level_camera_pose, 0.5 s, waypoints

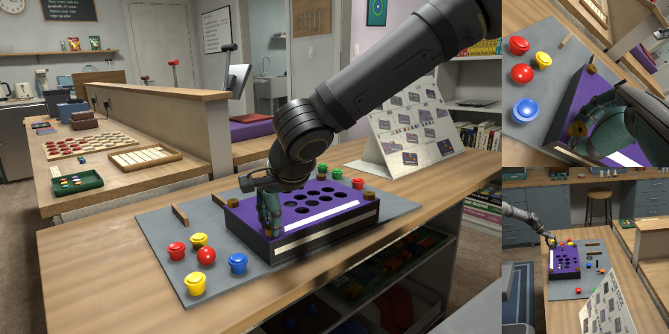R 18 277 499, 0 100 -1, -28 1 96, 18, tips 12 24 104, 20 54 105, 5 54 105. Base. Camera 358, -2 31 95, 100 6 0
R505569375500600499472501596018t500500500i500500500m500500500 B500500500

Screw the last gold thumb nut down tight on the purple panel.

R504569375500600500569500572003t502507498i499495499m500497499
